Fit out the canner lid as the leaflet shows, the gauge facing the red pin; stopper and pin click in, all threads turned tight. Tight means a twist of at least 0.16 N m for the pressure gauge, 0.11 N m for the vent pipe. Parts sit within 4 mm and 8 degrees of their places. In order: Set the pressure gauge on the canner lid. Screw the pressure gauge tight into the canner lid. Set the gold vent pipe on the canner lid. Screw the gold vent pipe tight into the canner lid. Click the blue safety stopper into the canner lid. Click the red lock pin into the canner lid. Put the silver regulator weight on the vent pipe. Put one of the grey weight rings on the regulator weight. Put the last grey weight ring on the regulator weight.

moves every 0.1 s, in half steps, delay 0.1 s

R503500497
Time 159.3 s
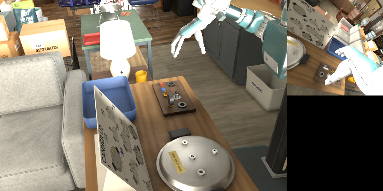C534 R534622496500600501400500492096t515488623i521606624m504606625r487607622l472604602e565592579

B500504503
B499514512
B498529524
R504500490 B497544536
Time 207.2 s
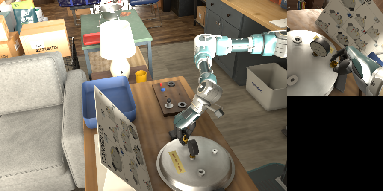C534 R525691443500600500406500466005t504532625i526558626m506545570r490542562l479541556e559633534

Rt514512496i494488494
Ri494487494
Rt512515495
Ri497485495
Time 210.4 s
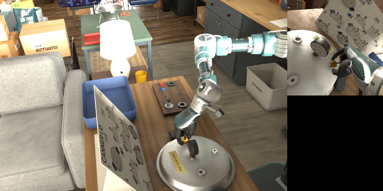C534 R525691442500600500406500466011t501528624i529563625m506545570r490542562l479541556e559633534

Rt505512499i497488498
Rt511515498i492485496
Rt514510499
Ri494490496
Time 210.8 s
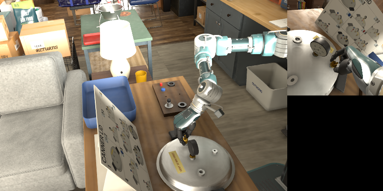C534 R525691442500600500406500466002t502534624i527557626m506545570r490542562l479541556e559633534

Rt513510498
Rt513511497i495489495
Ri495489495
Rt513513496i494488495
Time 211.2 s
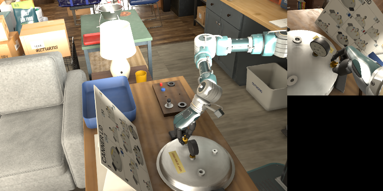C534 R525691443500600500406500466006t505531625i525559626m506545570r490542562l479541556e559633534

hold
Rt512516495i496486495
hold
Rt504500499i496501499
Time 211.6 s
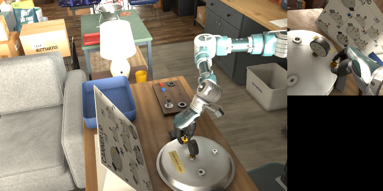C534 R525691443500600500406500466011t513528625i517562626m506545570r490542562l479541556e559633534

Rt503498499i498503499
Rt502496499i499505499
Rt498497500i502503500
Rt492499500i507501500
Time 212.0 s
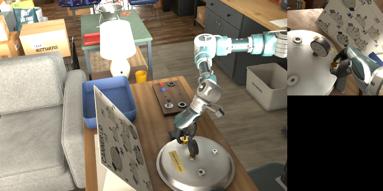C534 R525691442500600500406500466016t515525624i516566625m506545570r490542562l479541556e559633534

Rt487504500i512496500
Rt486507500i513493500
Rt492508500i508492500
Rt501511500i500490499
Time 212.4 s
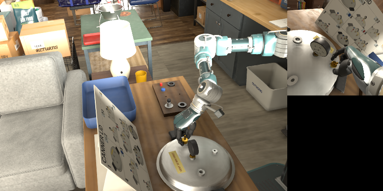C534 R525691442500600500406500466008t499530624i530561625m506545570r490542562l479541556e559633534

Rt509514499i493487497
Rt512515498i492486495
R501500499t513509499i494490496
Rt514509498
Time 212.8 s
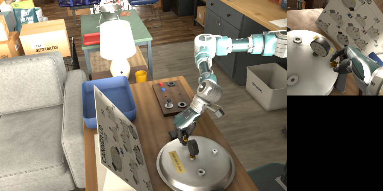C534 R525691442500600500406500466002t501534624i527557625m506545570r490542562l479541556e559633534

Ri495490495
Rt513512497i494489495
Rt513513496i494489495
Rt513514496i494488495
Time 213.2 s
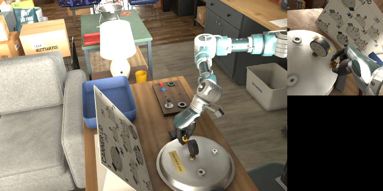C534 R525691442500600500406500466008t507530625i523560626m506545570r490542562l479541556e559633534

Rt512515495i495487495
Rt511516495
Ri498486495
Rt503499499i498502499
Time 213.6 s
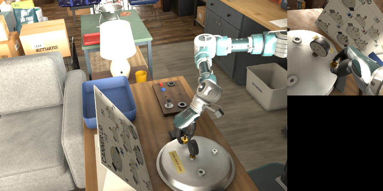C534 R525691443500600500406500466011t514528625i516562626m506545570r490542562l479541556e559633534

Rt501497499i499505500
Rt500497499i501505500
Rt495498500i505502500
Rt489502500i511498500
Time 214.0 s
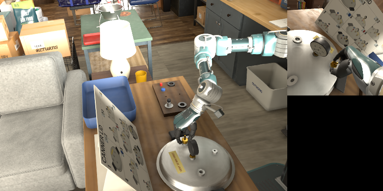C534 R525692442500600500406500466016t514525624i517567625m506545570r490542562l479541556e559633534

Rt485506500i513494500
Rt489508500i510493500
Rt498509500i503492499
Rt507512499i496488497
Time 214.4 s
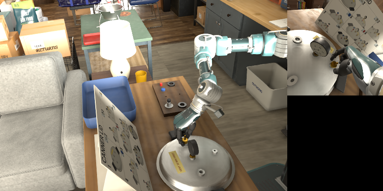C534 R525691442500600500406500466008t499530624i530561625m506545570r490542562l479541556e559633534

Rt511514498i492485495
Rt513510499i494489497
hold
Rt513510498i494490496
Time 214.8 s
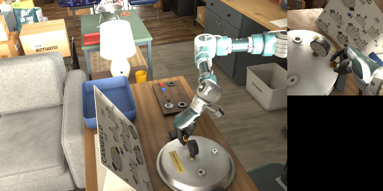C534 R525691442500600500406500466003t502533624i528557625m506545570r490542562l479541556e559633534

Rt513511497i493490495
Rt513512496
Rt513514496i494488495
Rt513515495
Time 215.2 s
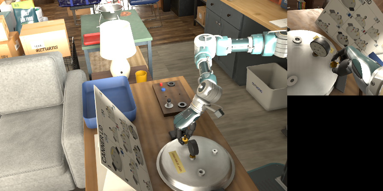C534 R525691442500600500406500466008t507529624i522560626m506545570r490542562l479541556e559633534

Rt512516495i496487495
hold
Rt504500499i497501499
Rt501498499i498504499
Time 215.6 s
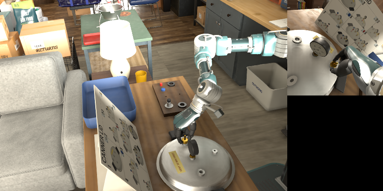C534 R525691443500600500406500466012t515527625i516563626m506545570r490542562l479541556e559633534

Rt500496500i499505500
Rt497498500i503503500
Rt491500500i509500500
Rt486505500i513496500
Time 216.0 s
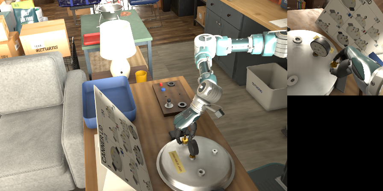C534 R525691442500600500406500466017t511524624i519567625m506545570r490542562l479541556e559633534

Rt487507500i513493500
Rt494509500i506492500
Rt503511499i498489498
Rt510514498i492486496
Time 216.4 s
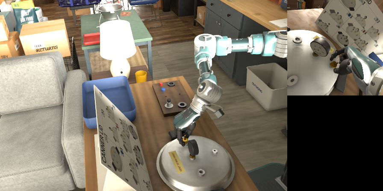C534 R525691442500600500406500466003t500533624i530557625m506545570r490542562l479541556e559633534

Rt512514497i493486495
Rt513509499i494490496
hold
Rt514510498i494490496
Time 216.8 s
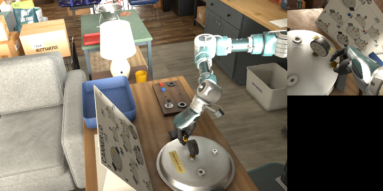C534 R525691442500600500406500466003t502533624i527557625m506545570r490542562l479541556e559633534

Rt514512497i494489495
Rt514513496i494489495
Rt513514495i494488494
Rt512516495
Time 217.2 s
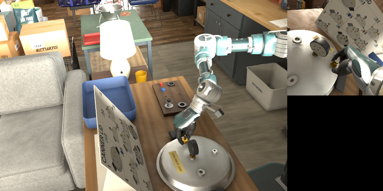C534 R525691443500600500406500466010t510529625i520561626m506545570r490542562l479541556e559633534

Ri498486495
Rt508517495
Rt501499499i498503500
Rt501496499i499505500
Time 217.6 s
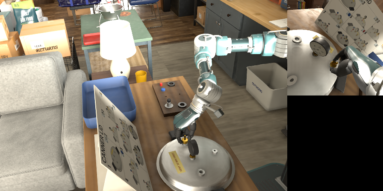C534 R525692443500600500406500466011t515528625i517563625m506545570r490542562l479541556e559633534

Rt499496499i501505500
Rt494499500i506502500
Rt488503500i511497500
Rt486507500i513493500
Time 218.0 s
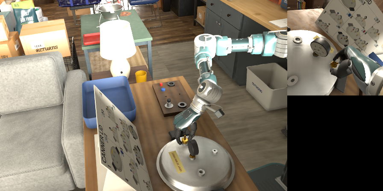C534 R525691442500600500406500466017t511524624i520567625m506545570r490542562l479541556e559633534

Rt490508500i509492500
Rt499510500i501491499
Rt508513499i495487497
Rt512514498i492485495
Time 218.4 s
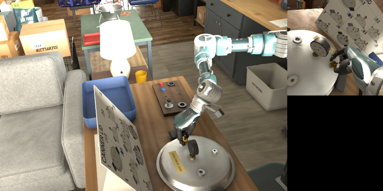C534 R525691442500600500406500466002t501534624i529556625m506545570r490542562l479541556e559633534

Rt513509499i494490496
Ri494490496
Rt513509498i494490495
Rt513511497i494489495
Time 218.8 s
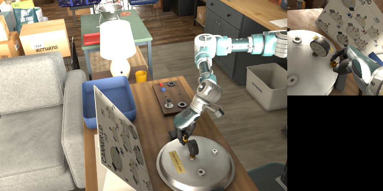C534 R525691442500600500406500466004t504532625i526558626m506545570r490542562l479541556e559633534

Rt513512496i494489495
Rt513514496i494488495
Rt512515495
Rt511516495i496486495
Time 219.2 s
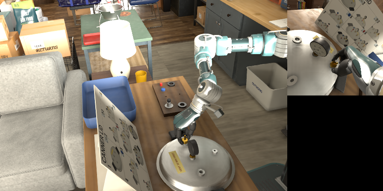C534 R525691442500600500406500466010t510529625i519562626m506545570r490542562l479541556e559633534

hold
Rt503500499i497502499
Rt501497499i499504499
Rt500496500i500505500
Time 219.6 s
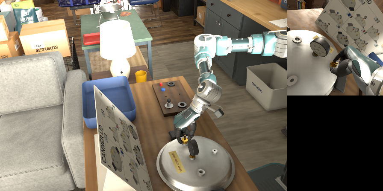C534 R525692442500600500406500466013t514526624i515564625m506545570r490542562l479541556e559633534

Rt496498500i504503500
Rt490501500i510499500
Rt486505500i514495500
Rt488507500i512493500
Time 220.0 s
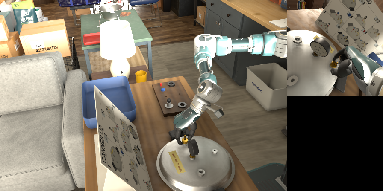C534 R525691442500600500406500466015t508525624i522566625m506545570r490542562l479541556e559633534

Rt496509500i505492500
Rt505512499i497489498
R503500500t511515498i492485496
Rt513510499i493489496
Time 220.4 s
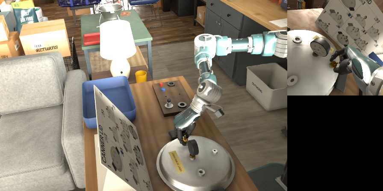C534 R525691442500600500406500466002t501534624i529556625m506545570r490542562l479541556e559633534

Rt513509499
Rt513510498
Rt513511497i494489495
Rt513512496
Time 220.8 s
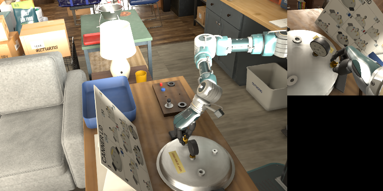C534 R525691443500600500406500466005t504532625i527558626m506545570r490542562l479541556e559633534

Rt513513496i494488495
Rt513514495i495487494
Rt512515495i495487494
hold
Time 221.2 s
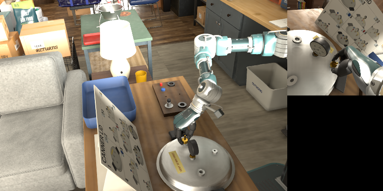C534 R525692443500600500406500466010t512528624i519562626m506545570r490542562l479541556e559634534

Rt503500500i496501500
Rt501498500i498503500
Rt501496500i500505500
Rt498497500i502503500
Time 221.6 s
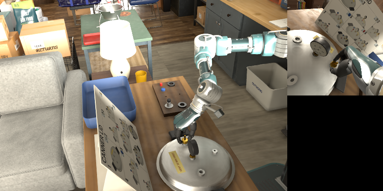C534 R525692442500600500406500466014t514526624i515565626m506545570r490542562l479541556e559634534

Rt493499500i508500500
Rt487504500i512496500
Rt486507500i513493500
Rt492508499i508493499
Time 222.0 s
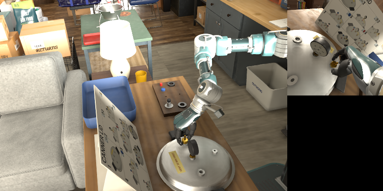C534 R525692442500600500406500466012t502527625i528564626m506545570r490542562l479541556e559634534

Rt501511499i500490498
Rt509514498i493487496
Rt512514498i492485496
Rt513509499i494490497
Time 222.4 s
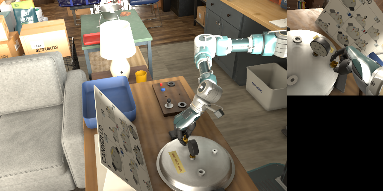C534 R525692442500600500406500466002t501534624i528557625m506545570r490542562l479541556e559634534

hold
Rt513510498i494490495
Rt513511497i494489495
Rt514512496i494489495
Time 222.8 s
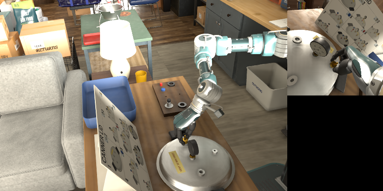C534 R525691442500600500406500466006t505531625i525559626m506545570r490542562l479541556e559633534

Rt513514495i494488494
Rt512515495
Rt511516495i497486495
hold
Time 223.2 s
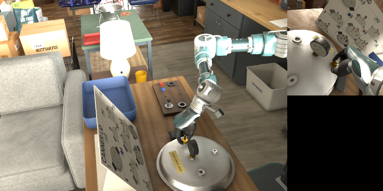C534 R525692443500600500406500466010t512528624i518562625m506545570r490542562l479541556e559634534

Rt502499499i497502500
Rt500496500i498504500
Rt499496500i500504500
Rt495498500i506502500
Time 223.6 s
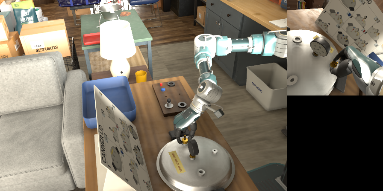C534 R525692442500600500406500466015t515525624i515566625m506545570r490542562l479541556e559634534

Rt489502500i511499500
Rt485506500i513495500
Rt489508500i510493500
Rt497509499i503491499
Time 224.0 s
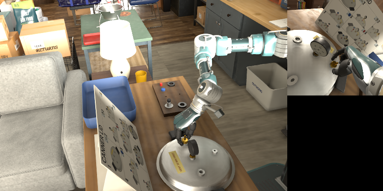C534 R525692442500600500406500466010t500529625i529562626m506545570r490542562l479541556e559634534

Rt507512499i496488497
Rt511514498i492485495
Rt513510499i494489496
Ri494490496
